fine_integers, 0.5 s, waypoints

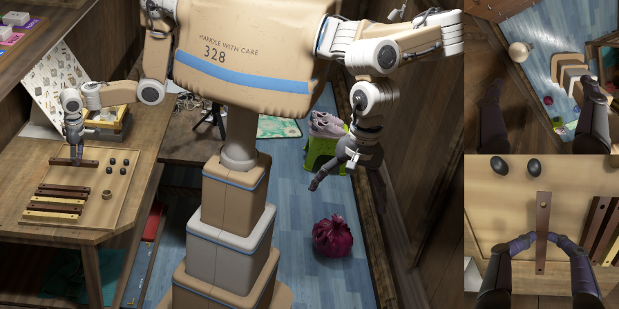R 148 -540 64, 0 0 -100, 93 38 0, 13, tips 0 -15 145, 0 15 146. L 400 394 467, 0 0 -100, 0 -100 0, 126, tips 0 75 146, 0 -74 147. Base. Camera 1243 452 1113, -76 -29 -57, -41 91 7
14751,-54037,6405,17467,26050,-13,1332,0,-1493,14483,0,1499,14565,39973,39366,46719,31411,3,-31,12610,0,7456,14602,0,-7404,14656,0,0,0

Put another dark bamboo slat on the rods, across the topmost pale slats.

-643,-57709,16633,17637,25797,-79,0,0,824,13287,0,-1818,12665,39976,39364,46718,31404,1,-35,12610,0,7456,14602,0,-7404,14656,16,5,0
